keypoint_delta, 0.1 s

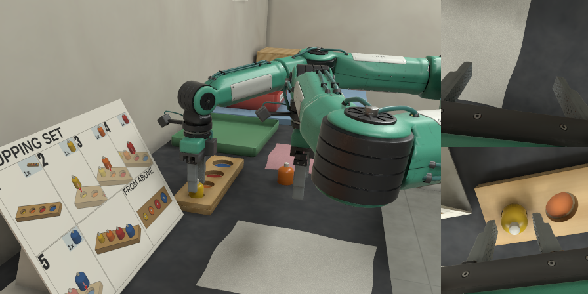R -45 419 985, 0 100 1, 28 -1 96, 48. L 180 356 856, 0 100 1, 27 -1 96, 110. Base. Camera 478, 1 32 95, 100 -3 0

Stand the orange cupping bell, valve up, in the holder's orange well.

R507459510491499474506500524 L500500500500500500500500500 B500500500
